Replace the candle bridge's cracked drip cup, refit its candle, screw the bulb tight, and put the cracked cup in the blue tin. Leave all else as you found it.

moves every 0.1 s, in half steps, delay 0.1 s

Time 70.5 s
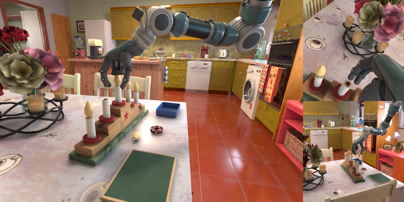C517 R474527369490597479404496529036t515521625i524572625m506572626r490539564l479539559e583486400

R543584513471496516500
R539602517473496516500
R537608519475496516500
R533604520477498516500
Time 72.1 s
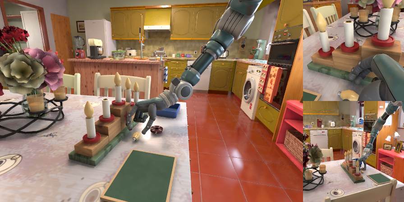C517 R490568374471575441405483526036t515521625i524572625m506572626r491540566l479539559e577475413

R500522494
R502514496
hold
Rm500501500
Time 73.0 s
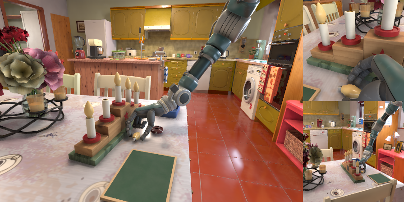C517 R490573374472575440405483525029t517525625i524569625m506568625r491540566l479539559e574478411

Rt498504500i500495500m500495500
R502502498502500500500t498504500i500495500m500495500
Rt498500500i500495500m500499500
Ri500495500
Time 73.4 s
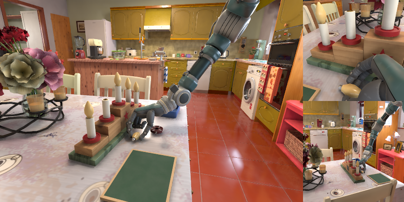C517 R490573374472575440404483525021t517528625i524564625m506564626r491540566l479539559e573478411

Rt498505499i499499500m500497499
Rt499511498i499497499m500494498r499500498l500500498
Rt499517495i498495497m499492497r500500497l501500497
Ri499493497r500500497
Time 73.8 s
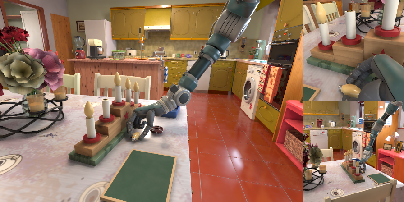C517 R490573374472575441404483525020t517528625i524563626m507563626r490540565l479539559e573478411

Rt499516495i499492498m499492497r500500497l501501497
Rt500515496r500500497
Rr500500497l500500498
Rr500500497l500500498
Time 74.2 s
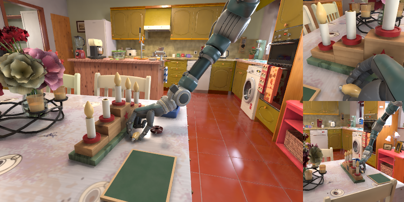C517 R489573373471575441405483525018t516529624i524562625m506563625r490540561l479540555e573478410

hold
R504500500r500501498l500501498
R506490500
R506478500
R506460498t500511497i499495498m500494498r499501499l500501499
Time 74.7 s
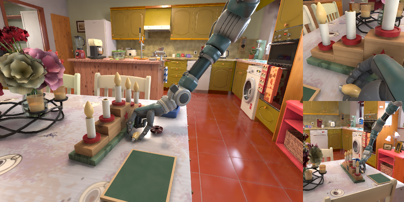C517 R490573374472575441404484525018t516529625i524562626m506563625r491541558l479541552e574477411

R508450497
R508454497l500501499
R506466498r500501499
R504480496
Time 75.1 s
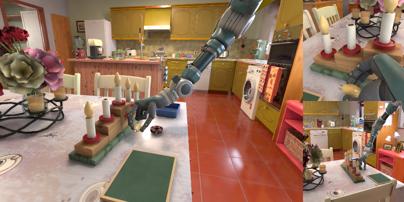C517 R491565374472575441404484525018t516529625i524562625m506563625r490542557l478542551e580474415

hold
hold
hold
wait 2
R502500498
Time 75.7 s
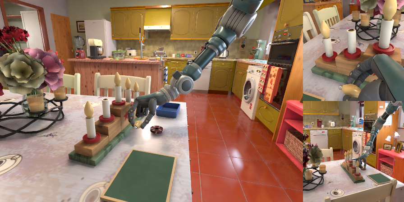C517 R491562373472575441404484525018t516529625i524562625m506563625r490542556l478542551e581473416

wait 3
R498486496506498504500
R494472494515496507500
R489456491525494510500
R485446491533492514500
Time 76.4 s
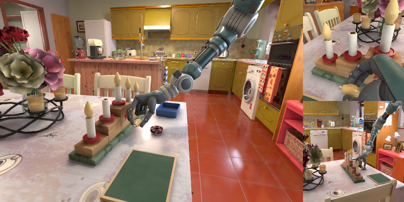C517 R490560373471577444405480522018t516529625i524562625m506563625r490542556l478542551e583473415

R483440493537490515500
R482438495537490513500
R481438493537488513500
R481440493537488511500
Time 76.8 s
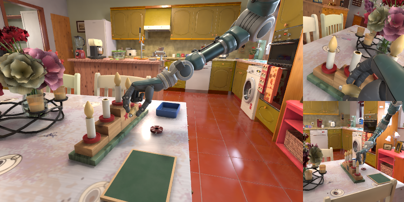C517 R486549373467586461406468510018t516529625i524562625m506563625r490542556l478542551e594477409

R481440493537488511500
R481440493537490509500
R481446491537488509500e499506492
R481454491537488509500e492504499
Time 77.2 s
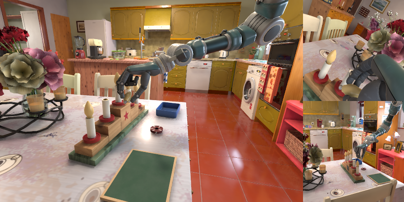C517 R482537373463591482408461492018t516529625i524562625m506563625r490542556l478542551e598480403

R481462493539488507500t501512497r500501500
R483470491538488505500
R483478489538488505500
R481486489538488505500
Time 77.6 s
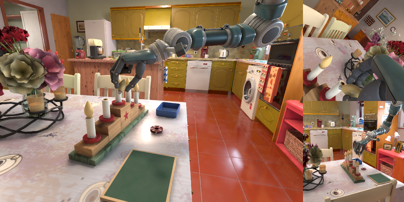C517 R478529373459591503412461473018t517529625i524562625m506563625r490543556l478542551e596482402

R481492491538488503500
R479496493538488501500
R479500491538490501500
R479506491538490501500
